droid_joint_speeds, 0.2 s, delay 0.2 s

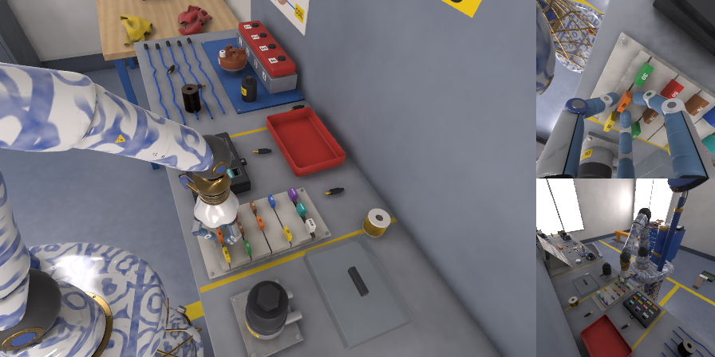R joints -28 11 2 127 -1 42 18, 357 172 45, 0 -1 -100, 97 24 0, 24, tips 0 -20 146, 18 10 146, -18 10 146. Torso joints 477. Camera 384 -188 677, 13 62 -77, 99 -14 5

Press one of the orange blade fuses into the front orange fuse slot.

[0.00, 0.00, 0.00, 0.00, 0.00, 0.00, 0.00, 0.93, 0.000, 0.014, 0.000, -0.007, -0.004, 0.000, 0.007, -0.004, 0.000, 0.000]
